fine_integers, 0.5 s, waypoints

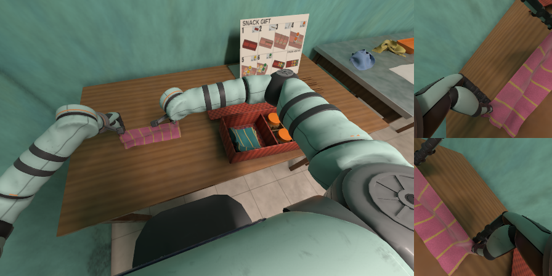R 521 -8 76, 0 0 -100, 99 12 0, 0, tips 12 25 104, 20 36 103, 3 39 105. L 521 190 77, 0 0 -100, -99 12 0, 0, tips 11 -30 105, 15 -42 105, 3 -41 105. Base. Head -17 52. Camera 134 -21 544, 48 -18 -86, -29 -96 4
52081,-833,7562,-20846,-23494,11,0,1235,2534,10436,1987,3582,10325,292,3882,10493,52065,18973,7683,20813,-23512,10,0,1082,-3049,10528,1473,-4212,10528,303,-4061,10540,0,0,0,-2998,9017

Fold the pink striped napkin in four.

54573,-884,5090,-20836,-23525,-15,0,1428,4128,9935,1679,3087,10020,374,3430,10247,54600,19071,5172,20830,-23547,34,0,1416,-4793,9941,1614,-3047,10128,373,-3609,10293,8,0,0,-2994,9017
